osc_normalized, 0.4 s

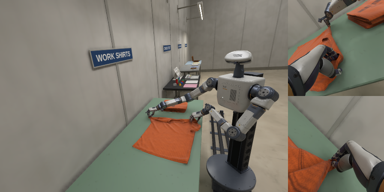R 648 -604 31, 47 -17 -87, 82 -29 50, 0, tips 15 32 123, 21 45 124, 3 43 124, -12 47 121, -28 87 110. L 264 -256 28, 2 -24 -97, -76 63 -17, 41, tips 15 -19 124, 21 -74 125, 4 -74 125, -13 -74 122, -27 -76 109. Base. Camera 1129 735 795, -30 -89 -33, -93 35 -11

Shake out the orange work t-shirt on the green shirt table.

[0.000, 0.000, 0.000, 0.000, 0.000, 0.000, 1.00, 0.000, 0.000, 0.000, 0.000, 0.000, 0.000, 0.000, 0.000, 0.000, 0.000, 0.000, 0.000, 0.000, 0.000, 0.000, 0.000, 0.001, 0.050, 0.000, 0.000, 0.000, 0.17, 0.000, 0.000, 0.000, 0.000, 0.000, 0.000, 0.000, 0.000, 0.000, 0.000, 0.000, 0.000, 0.000, 0.000, 0.000, 0.000, 0.000, 0.000]
